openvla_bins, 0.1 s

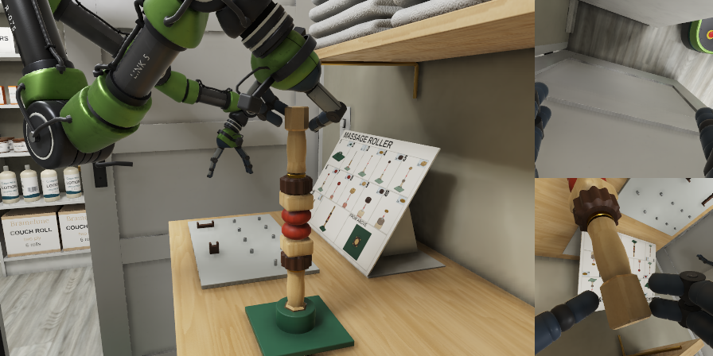R 45 -79 560, 21 54 82, -84 -33 43, 39, tips 0 -29 129, 12 27 130, -12 28 131. L -131 -23 1351, 1 98 22, -89 11 -45, 126, tips 0 75 145, 12 -74 147, -12 -74 147. Base. Camera 378, -1 -98 -22

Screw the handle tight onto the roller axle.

128 128 128 128 128 128 79 128 128 128 128 128 128 128 128 128 128 128 128 128 128 128 255 128 128 128 128 128 128 128 128 128 128 128 128
